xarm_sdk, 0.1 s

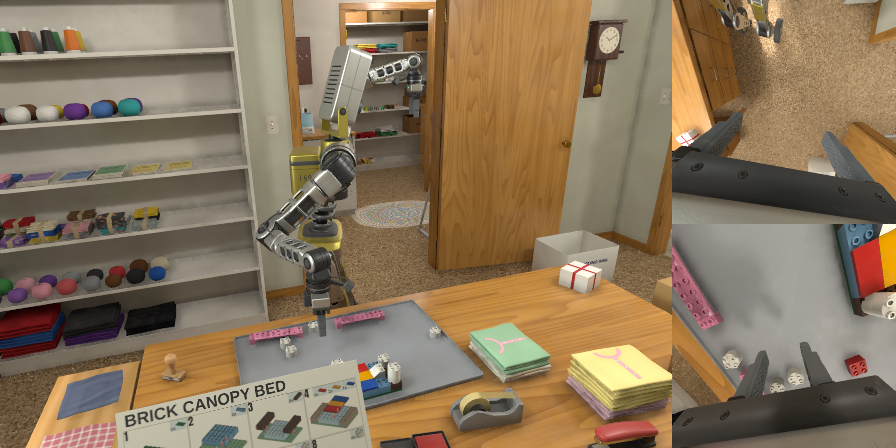R -18 -534 86, 0 -1 -100, 11 -99 1, 45. L 385 337 567, 0 0 -100, 0 100 0, 110. Base. Camera 48 -1600 795, -1 94 -35, 100 -1 -4
right.set_servo_cartesian([-18.3, -534.3, 86.5, 179.4, 0.0, 6.1])
right.set_gripper_position(344)
left.set_servo_cartesian([385.5, 337.2, 567.4, 180.0, 0.0, -179.9])
left.set_gripper_position(850)
base.move(0.0, 0.0, 0.0)

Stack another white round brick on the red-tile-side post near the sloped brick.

right.set_servo_cartesian([-32.3, -485.9, 77.1, 179.9, -0.3, 2.4])
left.set_servo_cartesian([385.5, 337.2, 567.5, 180.0, 0.0, -179.9])
